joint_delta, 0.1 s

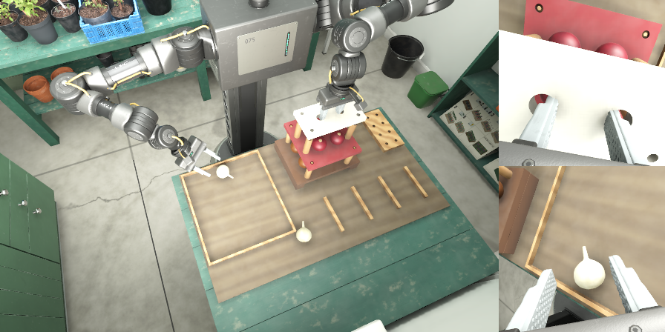R joints 83 85 -91 137 -45 2 -68, 385 -304 135, 29 58 -76, 54 -76 -37, 58. L joints 129 17 -105 118 -69 31 12, 426 107 283, 0 0 -100, 0 -100 0, 46. Torso joints 780. Base. Camera 910 -359 1068, -45 17 -88, 36 93 0

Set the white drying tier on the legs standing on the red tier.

L493501498504502491502489 B500500500
